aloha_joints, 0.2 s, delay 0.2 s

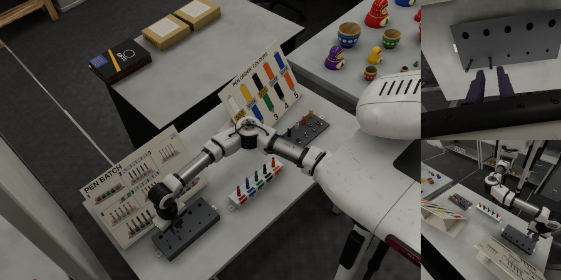R joints -6 93 -91 86 -87 90 -93, 617 431 130, 0 -1 -100, 8 -100 1, 23. Torso joints 659. Base. Camera -41 640 1362, 54 -35 -77, -66 -74 -13
[-0.104, 1.621, -1.588, 1.501, -1.517, 1.568, -1.621, 0.21, 0.659, 0.000, 0.000, 0.000]

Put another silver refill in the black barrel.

[-0.106, 1.591, -1.617, 1.500, -1.549, 1.531, -1.622, 0.21, 0.659, 0.000, 0.000, 0.000]
